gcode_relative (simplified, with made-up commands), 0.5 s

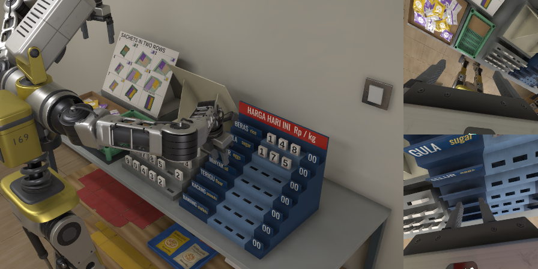R 451 -356 181, 26 -1 -97, 1 -100 1, 37. L 403 220 469, 0 0 -100, 30 -95 0, 110. Base. Camera -445 -1208 1043, 59 61 -53, 71 -70 -2

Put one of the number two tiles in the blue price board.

T1 G91 G1 X-51.5 Y93.7 Z-36.6 A0.5 B-0.2 C0.4 S36.8
